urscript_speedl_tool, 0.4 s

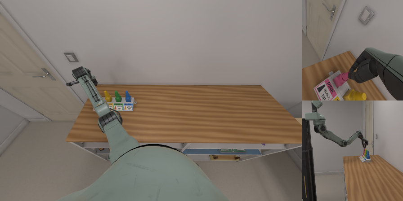R -477 583 601, 0 100 0, -41 0 91, 0, tips 20 48 149, 22 67 150, 8 53 90, -13 48 79. Base. Head 5 50. Camera 758, 0 77 64, 100 0 0

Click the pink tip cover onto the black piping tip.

speedl(in_tool([-0.004, 0.004, -0.004, 0.00, 0.00, 0.00]), a=5)
rq_move(255)
set_thumb([0.001, 0.014, -0.004])
set_index([0.002, -0.014, -0.004])
set_middle([0.000, -0.001, -0.004])
set_ring([0.000, 0.000, -0.003])
set_base([0.000, 0.000, 0.000])
set_head([0.00, 0.00])
